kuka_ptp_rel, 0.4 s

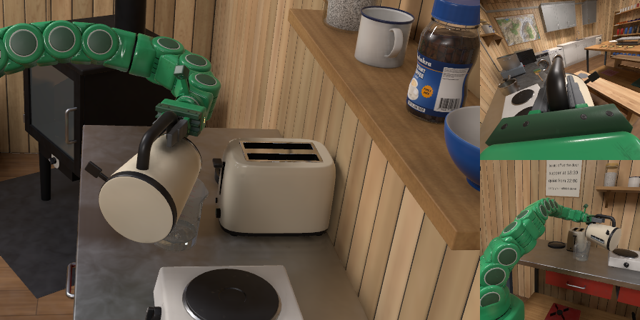R joints 38 17 -23 10 -56 37 -77, 657 -385 324, -46 -89 -3, -89 46 -1, 28. Camera 530 -1704 968, 19 87 -46, 98 -16 10

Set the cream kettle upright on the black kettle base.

PTP_REL {A1 0.04, A2 0.06, A3 -0.21, A4 -0.01, A5 -0.57, A6 0.14, A7 -0.02}
GRIP(0.0)
